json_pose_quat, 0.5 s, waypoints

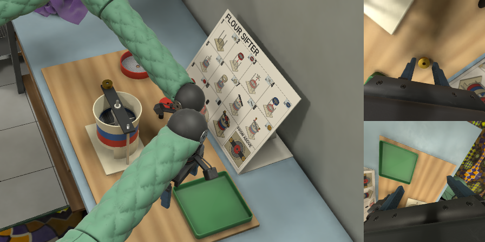R 859 -54 216, -1 0 -100, -55 -84 0, 110. L 879 214 37, 0 0 -100, 60 80 0, 42. Base. Camera 779 -906 1369, 5 68 -73, 100 0 7
{"right": {"position": [0.859, -0.054, 0.216], "rotation": [0.000, 0.959, -0.285, -0.003], "gripper": 0.110}, "left": {"position": [0.879, 0.214, 0.037], "rotation": [0.002, -0.318, -0.948, -0.002], "gripper": 0.042}, "base": [0.000, 0.000, 0.000]}

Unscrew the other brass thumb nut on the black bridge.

{"right": {"position": [0.858, -0.054, 0.216]}, "left": {"position": [0.854, 0.225, 0.143], "rotation": [0.001, -0.624, -0.781, 0.000]}}
